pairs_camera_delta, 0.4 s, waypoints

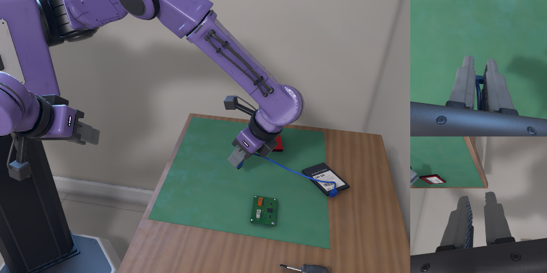R -227 0 749, 36 23 91, -93 2 36, 19. L 77 51 924, -35 54 76, 64 -46 62, 14. Camera 669, 0 -81 -59

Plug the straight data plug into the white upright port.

R: position x=+1 y=+0 z=+0 rotation rx=+0.1 ry=-0.2 rz=+0.1 | L: position x=+6 y=+19 z=-20 rotation rx=+0.1 ry=-31.0 rz=-21.1 grip=-10
